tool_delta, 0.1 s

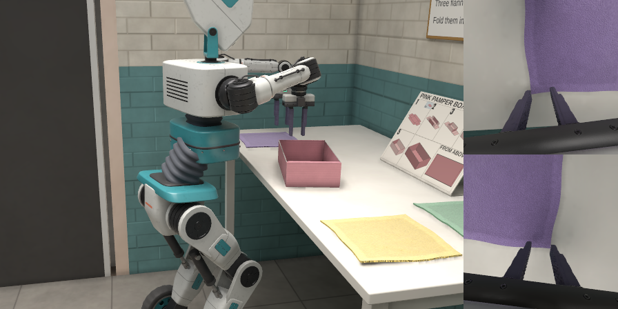R 285 481 2069, 0 100 0, 99 0 16, 42. L 241 481 2283, 0 100 1, -95 0 -30, 42. Base. Camera 536, 0 27 96, 100 -1 0

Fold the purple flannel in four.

R500500518500500495497 L500500518501501509497 B500500500
